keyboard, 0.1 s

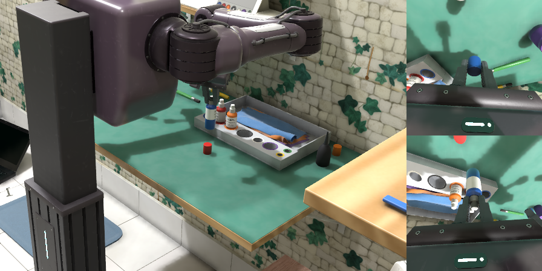R 59 712 1543, 12 93 35, -95 0 33, 16. L -65 761 1742, 25 97 7, -25 0 97, 24. Base. Camera 852, 2 48 88, 100 -5 0

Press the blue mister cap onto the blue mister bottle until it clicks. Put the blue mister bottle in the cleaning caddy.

R> a6 f1 w18 q1 x16 L> a2 r1 w3 x24
